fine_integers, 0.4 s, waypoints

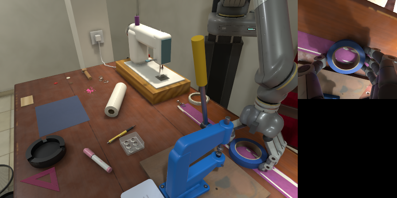R 709 64 788, 0 0 -100, 50 87 0, 107, tips 0 -70 176, 30 54 178, 0 60 178, -30 54 178. Camera 1219 -133 1293, -80 -23 -55, -25 97 -3
70856,6381,78808,8149,30320,8,10708,0,-7047,17559,3034,5394,17810,0,5990,17787,-3034,5372,17811

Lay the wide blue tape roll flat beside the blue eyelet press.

70842,6376,78812,8150,30325,-1,15230,0,-8937,17713,3034,11766,16313,0,9001,17776,-3034,11410,16556
